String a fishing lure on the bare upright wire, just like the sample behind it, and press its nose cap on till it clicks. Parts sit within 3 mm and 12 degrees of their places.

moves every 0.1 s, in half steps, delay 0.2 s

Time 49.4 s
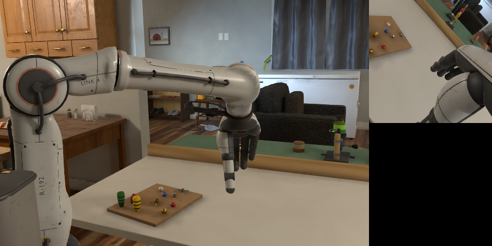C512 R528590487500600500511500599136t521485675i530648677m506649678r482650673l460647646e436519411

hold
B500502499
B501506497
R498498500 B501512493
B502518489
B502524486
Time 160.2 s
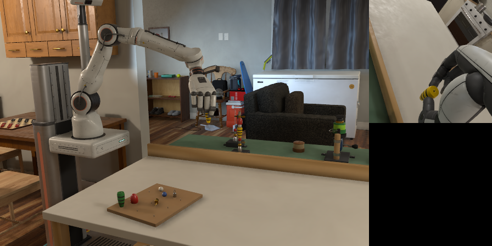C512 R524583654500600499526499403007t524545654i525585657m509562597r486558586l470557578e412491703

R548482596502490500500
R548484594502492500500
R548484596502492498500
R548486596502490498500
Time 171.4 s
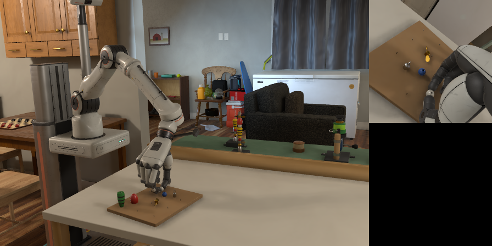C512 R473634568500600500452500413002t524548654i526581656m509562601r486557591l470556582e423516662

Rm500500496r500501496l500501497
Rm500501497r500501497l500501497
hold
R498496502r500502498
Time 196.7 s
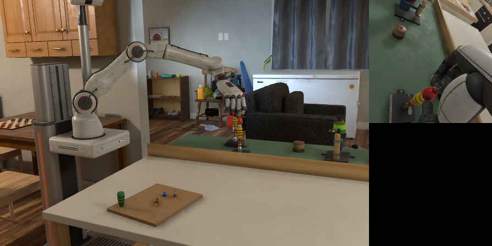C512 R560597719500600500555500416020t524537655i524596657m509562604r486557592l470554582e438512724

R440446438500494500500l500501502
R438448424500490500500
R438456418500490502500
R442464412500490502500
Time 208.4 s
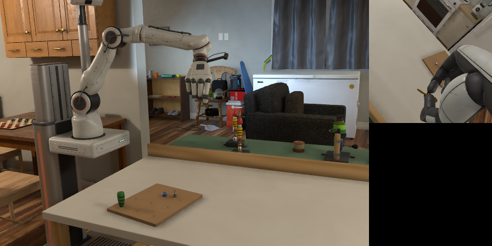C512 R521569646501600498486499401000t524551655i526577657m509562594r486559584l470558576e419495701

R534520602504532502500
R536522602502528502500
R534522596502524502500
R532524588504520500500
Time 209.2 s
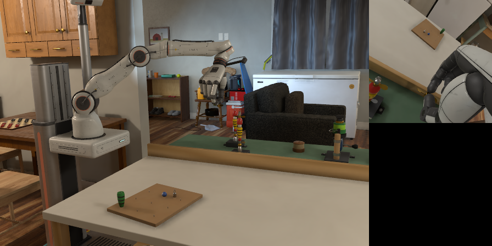C512 R536576686501600498449499414000t524551655i526577657m509562594r486559584l470558576e445518714

hold
hold
hold
hold
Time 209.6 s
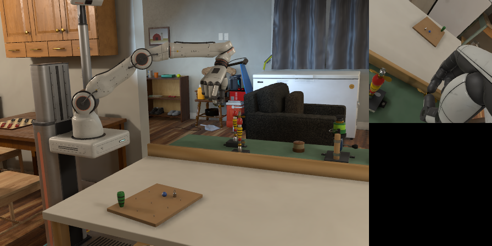C512 R537577689500600500450500414000t524551655i526577657m509562594r486559584l470558576e446520715

R494500496
hold
hold
hold
B500502500
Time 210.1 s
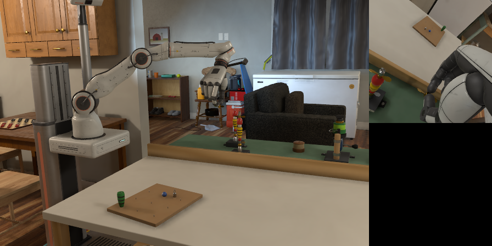C512 R537578688500600500450500414000t524551655i526577657m509562594r486559584l470558576e446520714

B501511500
B501525500
B502540500
B502551500
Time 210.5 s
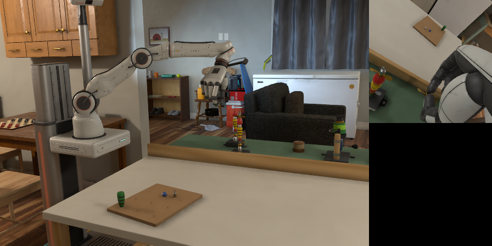C512 R538577690501600500450501414000t524551655i526577657m509562594r486559584l470558576e447520716

B503557500
R498500502 B503556500
B503550500
B502539500
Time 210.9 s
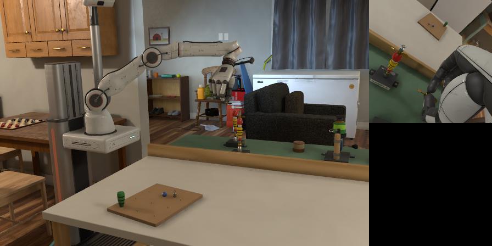C512 R548578707500600500450500414000t524551655i526577657m509562594r486559584l470558576e457520733

R494496492500502500500 B501526500
B500511500
hold
hold
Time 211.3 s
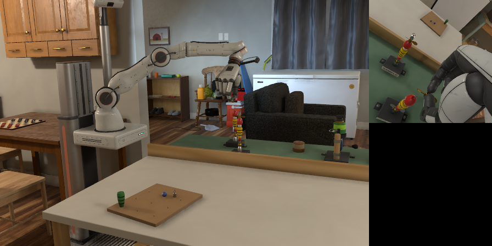C512 R558578723500600499449499414000t524551655i526577657m509562594r486559584l470558576e466520749

hold
hold
hold
hold
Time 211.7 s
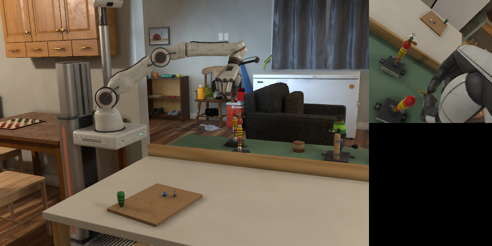C512 R557578722500600500449500414000t524551655i526577657m509562594r486559584l470558576e467521749

hold
R504504494500494500500
R510510492500488500500
R510516492502488500500
R506514494500490498500
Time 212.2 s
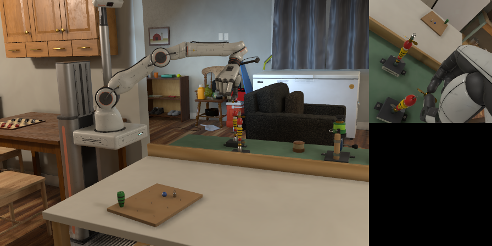C512 R557578723500600500449500414000t524551655i526577657m509562594r486559584l470558576e467521749

R502514496
R498510500
R498510500
R498508500
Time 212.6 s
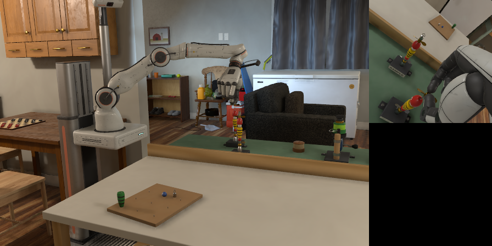C512 R560582721500600500457500410000t524551655i526577657m509562594r486559584l470558576e466520749

hold
R498504500
hold
hold
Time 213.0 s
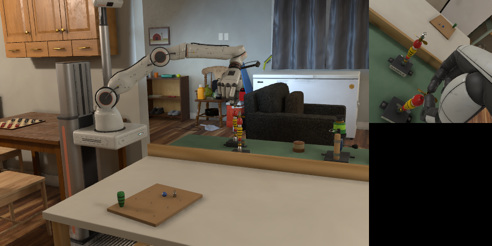C512 R560583721500600500457500410000t524551655i526577657m509562594r486559584l470558576e466520749

Rt501505498
R498506500t501507497i501494498m500500499r500501498l500500499
R498510500t501508496i501493497m500501497r500501497l500501498
R496514502m500501496r500501497l500501497
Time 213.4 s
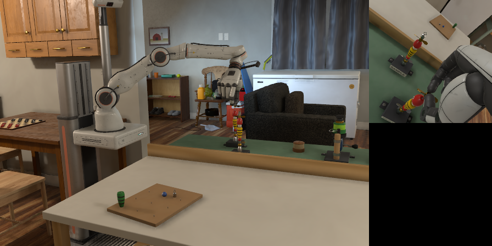C512 R560584721501600500457500410000t524552655i526577657m509562594r486559584l470558576e466520749

R496514502r500501497l500501498
Rm500501498
hold
hold
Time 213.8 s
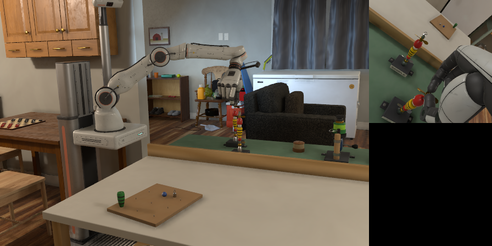C512 R560584721501600499457500410000t525552654i526577656m509563591r486560581l469559573e466520749

Rt501509496i501492497m500500499r499501499l501501499
R494512504
R494514504
R494516504
hold
